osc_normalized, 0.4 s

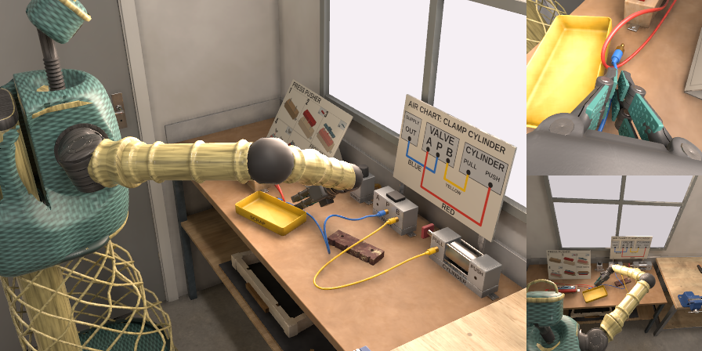R 703 -226 38, -39 67 -63, 92 30 -26, 5. Camera -91 -1729 1109, 35 79 -49, 90 -43 -5

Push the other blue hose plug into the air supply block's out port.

[0.000, 0.000, 0.000, 0.000, 0.000, 0.000, 0.89]
